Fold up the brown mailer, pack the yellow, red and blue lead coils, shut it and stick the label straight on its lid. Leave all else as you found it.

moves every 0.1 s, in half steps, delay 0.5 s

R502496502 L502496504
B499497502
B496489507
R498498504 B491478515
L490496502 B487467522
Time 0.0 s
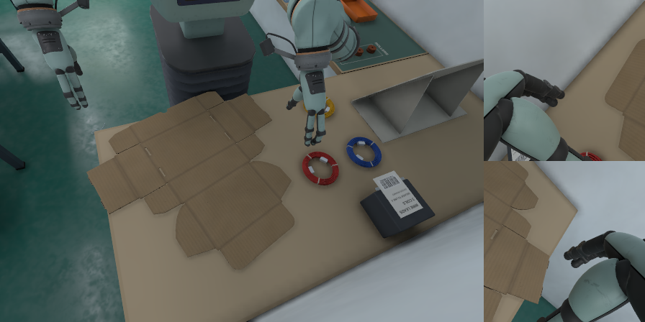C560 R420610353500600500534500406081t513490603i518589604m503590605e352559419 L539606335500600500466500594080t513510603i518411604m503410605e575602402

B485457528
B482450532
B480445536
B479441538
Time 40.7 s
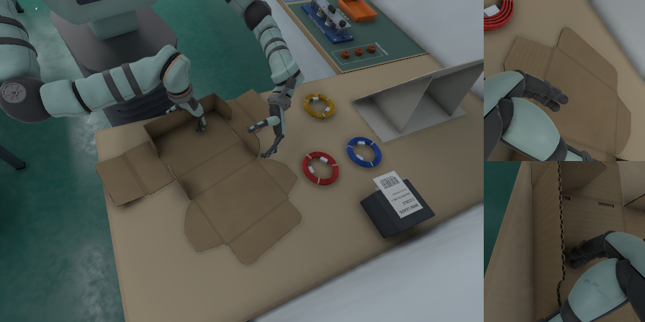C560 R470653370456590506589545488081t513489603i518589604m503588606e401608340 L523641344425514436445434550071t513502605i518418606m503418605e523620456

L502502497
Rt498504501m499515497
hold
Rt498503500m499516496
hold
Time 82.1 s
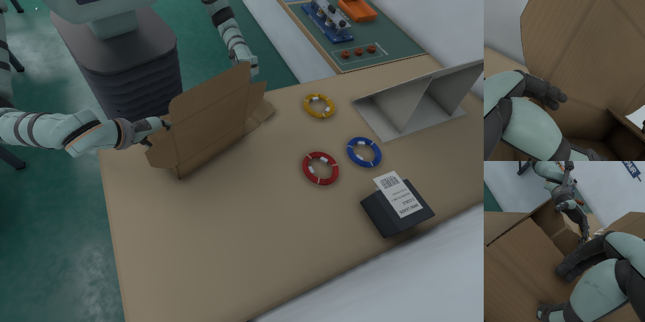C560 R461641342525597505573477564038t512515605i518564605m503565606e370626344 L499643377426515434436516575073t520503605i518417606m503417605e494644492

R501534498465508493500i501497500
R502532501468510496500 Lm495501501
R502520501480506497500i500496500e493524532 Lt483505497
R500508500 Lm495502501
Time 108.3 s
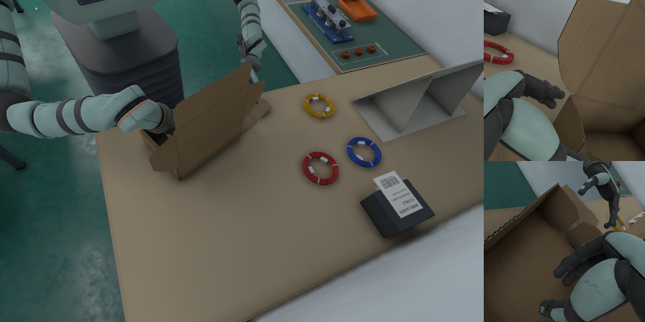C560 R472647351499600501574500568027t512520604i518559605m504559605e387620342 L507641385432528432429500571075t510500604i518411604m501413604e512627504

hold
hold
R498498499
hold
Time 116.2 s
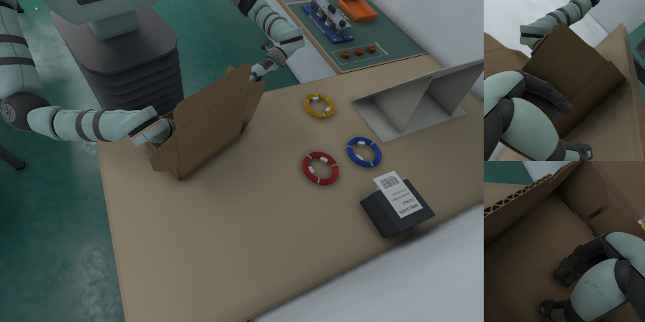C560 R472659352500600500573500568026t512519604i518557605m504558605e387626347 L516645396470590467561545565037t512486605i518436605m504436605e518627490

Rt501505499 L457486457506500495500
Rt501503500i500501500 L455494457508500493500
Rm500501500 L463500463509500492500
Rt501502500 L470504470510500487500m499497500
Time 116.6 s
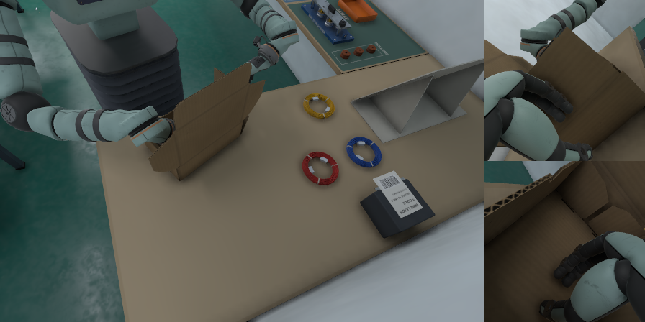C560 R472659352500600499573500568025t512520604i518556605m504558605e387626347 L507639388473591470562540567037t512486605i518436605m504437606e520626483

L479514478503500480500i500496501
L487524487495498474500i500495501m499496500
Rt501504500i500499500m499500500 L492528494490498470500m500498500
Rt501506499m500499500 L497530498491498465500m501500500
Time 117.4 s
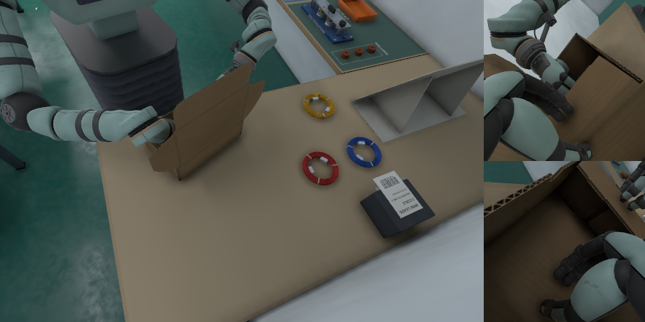C560 R472659351500600499573500568025t512520604i518557605m504558605e387626347 L496642376496596474569522569038t512486605i518435605m503434605e521626471

L499530502492492468500t501496500i500502500m500501500
Rt501503500m500501500 L499528502492492471500t501492499i500505500m500502500
Rt501502500i500500501 L500516500496496482500
Ri500501500 L500506500i500505500m500502500
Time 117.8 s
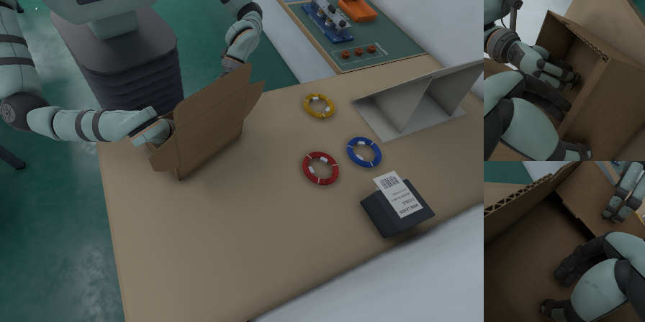C560 R472659351500600500573500568024t512520604i518557605m504557605e387626347 L497648376523592469570507571039t512486605i518433605m504435605e516631472

Rt501501500 Li500504499
hold
hold
Rt501504500i500499500m500499500 L504502498501504496500
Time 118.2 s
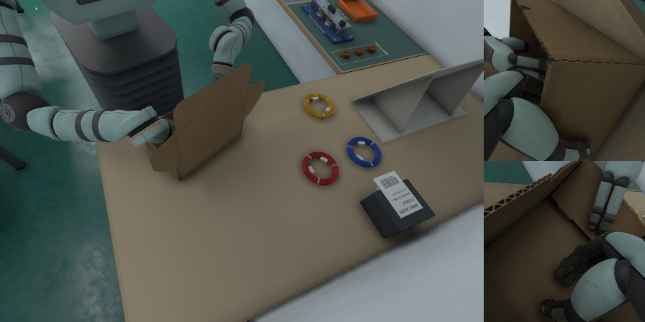C560 R472659352500600500573500568024t512520604i518557605m504558605e387626347 L497653376542584465567497575034t512483604i517434606m504437605e511635474

Rt501506499i500498500 L507502498502510494500
Rt501507499 L508502499498508499500
Rt501506499 L509500502495502504500t500496500i500504500
Rt501505500i500499500 L509500505492500507500t500494499i500506499m500502499
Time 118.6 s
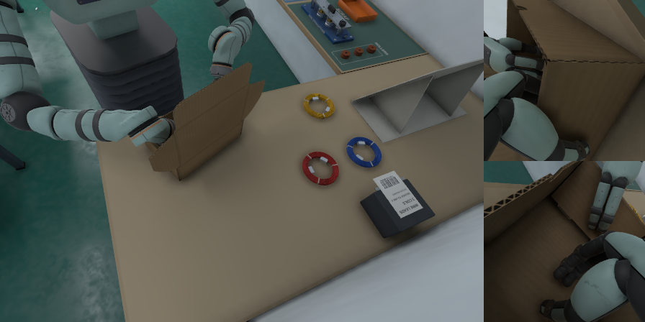C560 R472659352500600499573500568025t512520604i518557605m504558605e387626347 L497653376542584466567497574033t512482604i517435605m504438605e511635474

Rt501504500 L508500506491500508500t500494499i500507499m500503499
Rt501503500 L507498508490500510500t500493499i500508499m500504499
Rt501502500i500500501m500501500 L507498508489500511500t500494499i500509499m500504500
Rt501501500 L506498505490500510500t501494499i500509499m500504500
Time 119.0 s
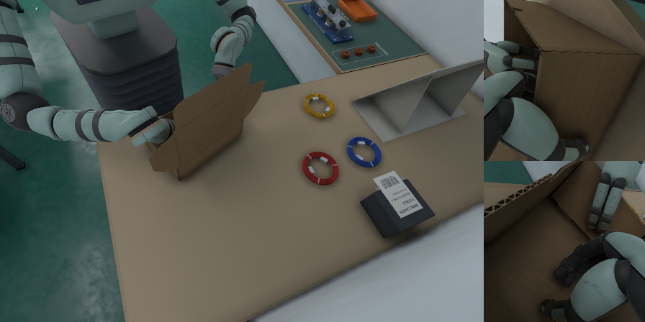C560 R472659351500600500573500568024t512520604i518557605m504557605e387626347 L498654376541583463570497571030t513480604i518436605m504438605e513634475

Ri500501500 L505498504494500508500t501493498i500510498m500505499
L503498502496500505500t501493498i499511498m500507498
Rt501501500 L503498502t501492498i499512497
Lt501491497i499512497m500508498
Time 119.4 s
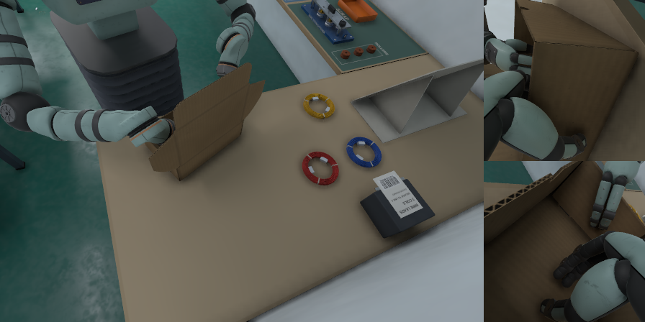C560 R472659351500600500573500568024t512521604i518557605m504557605e387626347 L499654377534583456570508571021t513474603i518439605m504440604e512634481

Rt501501500 Lt501490497i499513497
Rt501503500i500499500m500499500 Lt501489497
Rt501504500i500498500 Lt501488496i500514496m500508497
Rt501505500 Lt502487496i500514496
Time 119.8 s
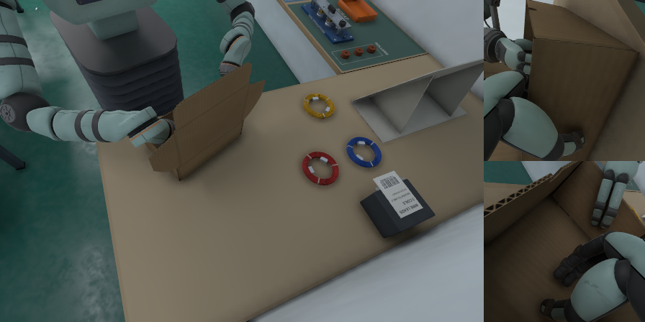C560 R472659351500600500573500568024t512521604i518557605m504558605e387626347 L500654377531583454570513570019t513472603i518440605m504441605e512634483

Lt502486495i500515496m500509497
Rt501503500i500499500 Lt502485495i499516496
Rt501502500m500501500 Lt502484494i499516495
Rt501501500 Lt502483494i499517495m501510497
Rt501500500i500500501 Lt502482493i499517494m501510496
hold
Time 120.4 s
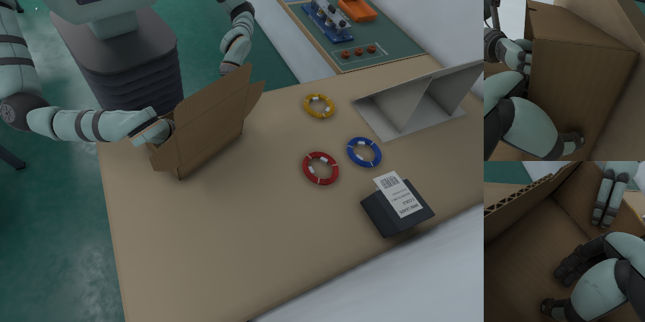C560 R472658351500600500573500568023t512522604i518558605m504557605e387626347 L500654377531583454570513570018t513472603i518441605m503442605e512634483

Ri500501500 Lt502480492i499519494m500511496
Rt501500500
Lt503479491i500519494m500511496
Lt503478490i500520493
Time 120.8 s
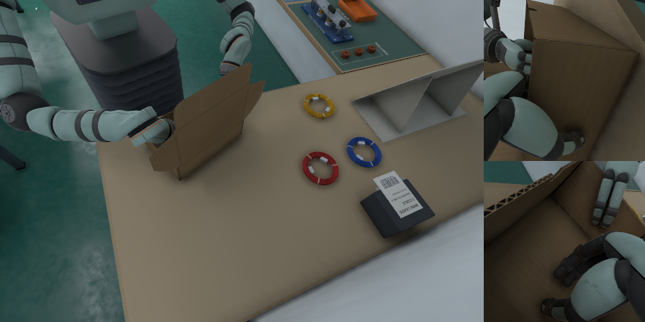C560 R472658351500600500573500568024t512521604i518557605m504558605e387626347 L500654377531583454570513570018t513472603i518441605m504442605e512634483

Rt501501500
Rt501503500i500499500m500499500 Lt503477489i499520492m500512495
Rt501505500i500498500 L502498501499500502500t503474488i499522492m500514495
L500498500496500505500
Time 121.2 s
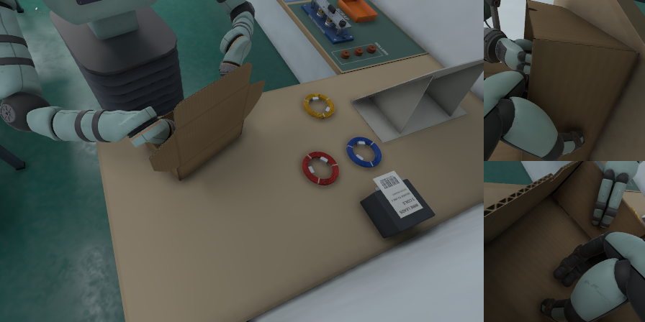C560 R472659351501600500573500568024t512521604i518557605m504558605e387626347 L500654377531583454570513570017t513472603i517442605m504442605e512634483

L500498500496500505500t502481492i499514495m500509497e491508505
Rt501504500i500499500 L497496500496500502500t502483493i499507497m500505498e490508503
Rt501503500 Lt502481491i499507497m501505498
Rt501502500i500501500m500501500 Lt503478489i499510496m501506497
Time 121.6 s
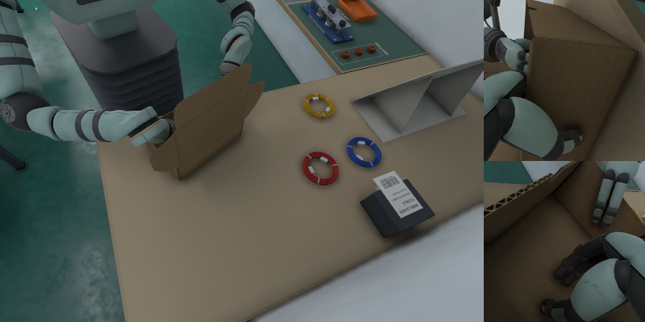C560 R472659351500600500573500568024t512521604i518557605m504557605e387626347 L500654377531583453570514570011t513470602i518446604m503446604e512634483

Lt503476488m501507497
Rt501501500 Lt503474487i499514494m500510496
hold
hold
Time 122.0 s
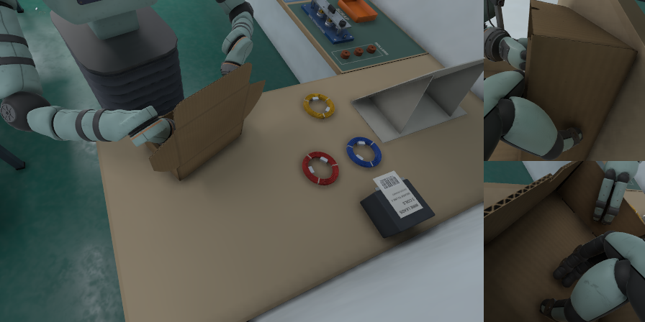C560 R472658352500600499573500568024t512521604i518556605m504557605e387626347 L500654377529582452569516570004t513468602i518452603m504450603e510635484

Lm500510495
Rt501500500i500502500
hold
L497504498505500496500t503478490i499511496m500508496
Rt501503500i500499500 L495518496513500487500t502481493i499508497
Rt501508499i500497500m500498500 L495528496516500482500t503484494i500507498m501507497
Ri500496500 L498534496517500485500i500507497m501504499
L501534496513502490500t505485494i500506498m501503500
Rt502505499i500499500 L501532496m500502500
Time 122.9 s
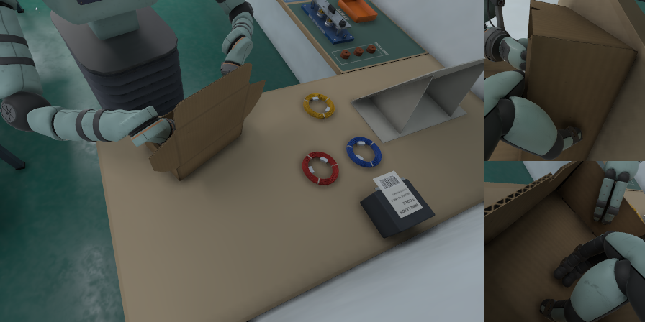C560 R472659352500600499573500568025t512520604i518557604m504558605e387626347 L500654377530583453570515570004t512468603i517452603m503451603e511635483

Rt502502500m500501500 L502530497t505485495i500505499
R502500497i500501500 L504500498500500500500
L504498498i500504498
hold
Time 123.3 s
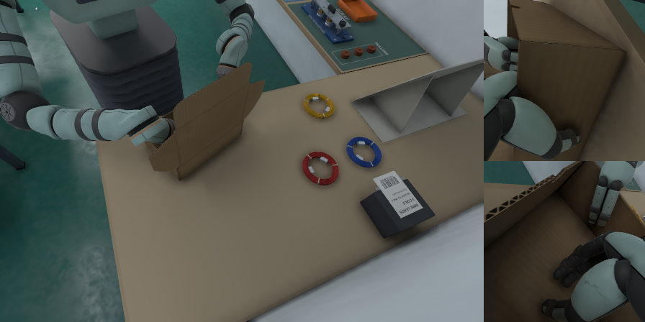C560 R472659352500600499573500568022t511522604i518556605m504556605e387626347 L500656378538584461570501571004t509469603i517453603m504452603e511635479

Lt504484494i500507497m500505498
hold
Rt499499500 L498504499496502499500t503486495i500506498m500504499
Rt500498500i500501500m500501500 L501510498494502498500t503488496
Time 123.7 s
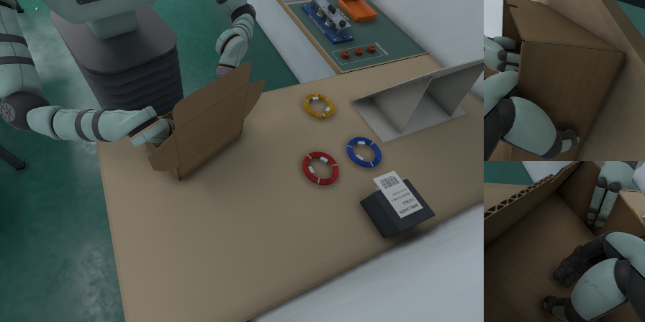C560 R472659351500600500573500568020t514524604i518555604m504557605e387626347 L500656377537585464570499571005t510469603i517452604m504451604e513634478

L501516498495504496500i500504499m500502499
Ri500502501 L501522498t504488496m500502499
Rt500498501 L503526500497502498500t504489496i500503499
L503526500t504489497
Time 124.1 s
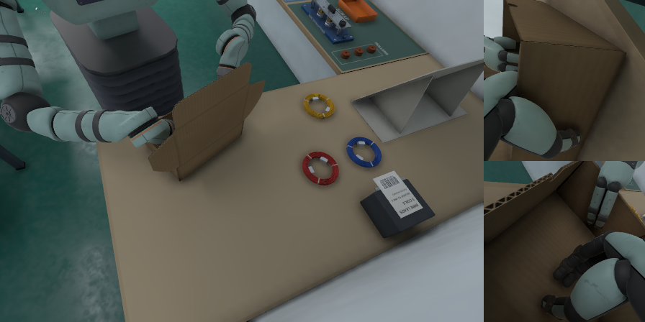C560 R472659351500600500573500568020t513524604i518556605m504557605e387626347 L500656377538585463570500571004t510469604i518452604m503452604e512634478

L503528500m500501500
Rt500498500
Li500502500
hold
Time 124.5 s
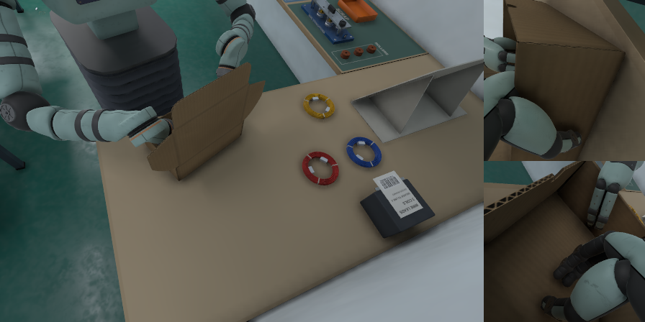C560 R472659352501600500573500568022t513523604i518556605m504558605e387626347 L500657377538584462571500571005t510470604i518453604m503452604e512634478

hold
R499456502i500503500m500501500 L506518499t504486495i499503498m500502499
R495410504t500494501i500507501m500505501 L504510501t506477491i499509496m500505498
R488394499499502502500t500490501i500510500m500510501 L503502500t506472487i499513494m500507497
R476398494500508500500t500489500i500510500m500511500 L501498498
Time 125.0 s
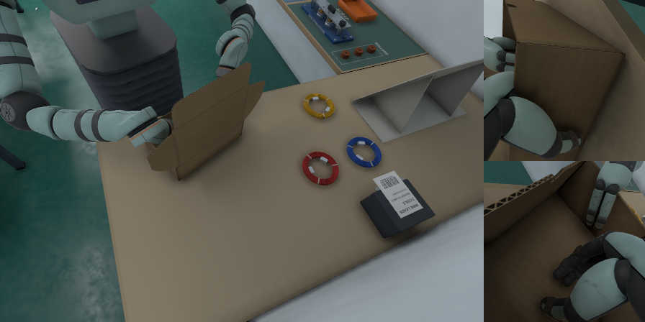C560 R472658352501600500573499568023t513522604i518556605m504558605e387626347 L499657377537585463571500571006t510471604i518453604m503452604e512634478

R453414482500518500500 L504498495t505473487i499514494
R432432467500526500500e432472473 L506498492495504496500m501508496
R418452459502532501500t500498500m500501500e414482484 L510498487497506498500
R409472455502534501500i500501500e402484493 L516500482497508498500
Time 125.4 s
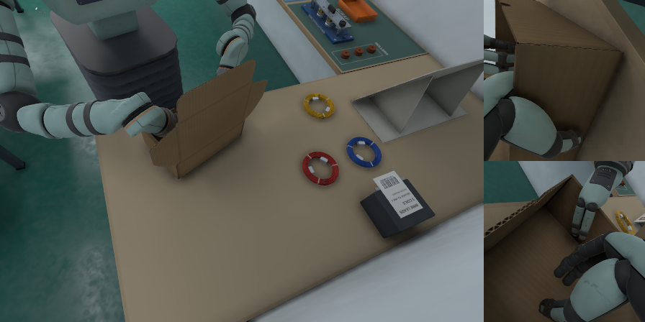C560 R471643352500600500574500568033t513517605i518563606m504562605e386619341 L500657377538585462571500570004t511469604i517453604m503452604e513634478

R407480454502534501500e397484499 L522498474497512498500
R407482454502530501500e401482504 L528498471497514498500
R409486458502522501500e406482511 L531500466497514498500
R411490462500512500500e414482517 L535500461498516499500
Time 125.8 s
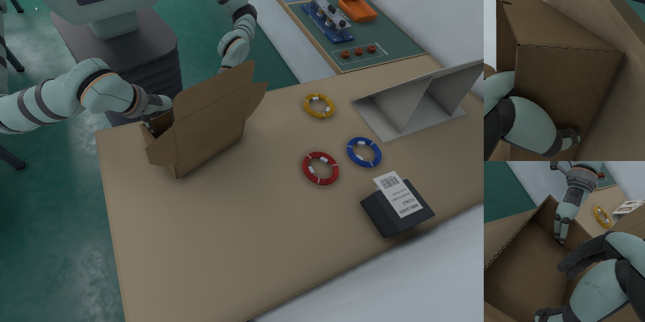C560 R457628345500600499585500553048t513509604i518569605m504570605e372612335 L501656375537584460573500569004t510469604i514453604m503452604e514633477

R411492464e420480522 L536498460497516500500
R419494468500502503500e432480523 L537498458496516499500
R449496481e462488513 L536498460497516498500
L535498461498516499500
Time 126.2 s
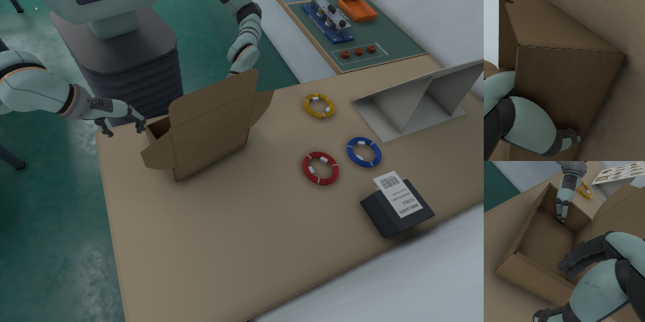C560 R437624335501600500594500533049t513509604i518570605m504570605e349608336 L507656368534584457579500561004t510469604i514453604m503452604e518629472

L534498463498516499500
R502498501 L531498466497514500500
L526496472497512500500t505473487i503515493
L519496479497510498500
